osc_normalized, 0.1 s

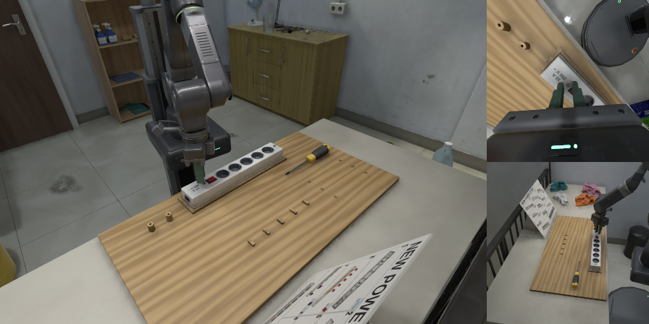R 427 -107 87, -1 0 -100, -88 48 0, 16. Base. Camera 1012 -306 556, -71 41 -58, 52 86 -3

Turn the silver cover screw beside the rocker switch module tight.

[-0.002, -0.019, 0.101, 0.000, 0.000, 0.000, -0.01, 0.000, 0.000, 0.000]
